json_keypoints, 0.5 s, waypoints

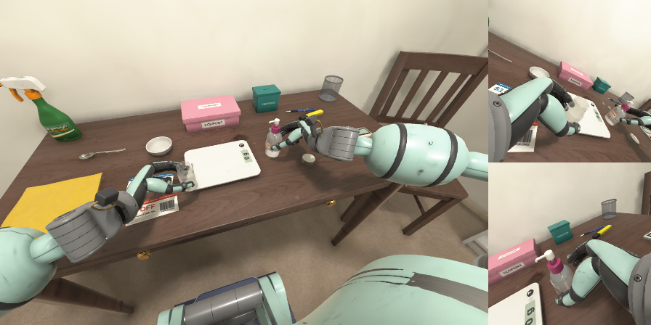R 543 -264 65, 48 59 -64, 77 -64 -1, 71, tips 15 3 124, 23 89 125, 6 90 125, -10 40 66. L 449 35 83, 16 -89 -43, -98 -18 1, 34, tips 16 -20 125, 23 -69 126, 6 -70 125, -10 -43 56. Camera 124 -23 447, 66 -19 -72, -28 -96 0
{"right": {"points": [484.6, -335.1, 142.1, 507.6, -234.8, 65.5, 577.7, -292.9, 64.5], "thumb": [15.5, 3.5, 124.4], "index": [23.3, 88.7, 125.3], "middle": [6.1, 90.4, 125.3], "ring": [-10.1, 39.8, 65.9]}, "left": {"points": [429.6, 141.7, 134.7, 422.3, 30.0, 83.6, 475.7, 39.9, 83.3], "thumb": [15.8, -20.3, 124.6], "index": [23.4, -69.3, 125.7], "middle": [5.9, -70.0, 125.1], "ring": [-10.1, -43.3, 56.1]}}

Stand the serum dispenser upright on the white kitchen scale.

{"right": {"points": [488.2, -330.3, 139.5, 523.4, -240.0, 62.6, 569.4, -278.3, 62.0], "thumb": [14.5, 16.4, 124.5], "index": [23.3, 70.2, 125.3], "middle": [6.1, 71.7, 125.4], "ring": [-10.1, 39.8, 65.8]}, "left": {"points": [429.4, 141.8, 134.8, 429.3, 31.3, 83.7, 468.4, 38.6, 83.5], "thumb": [17.4, -40.3, 120.4], "index": [22.3, -59.1, 123.5], "middle": [5.5, -59.3, 121.4], "ring": [-10.1, -43.4, 56.1]}}
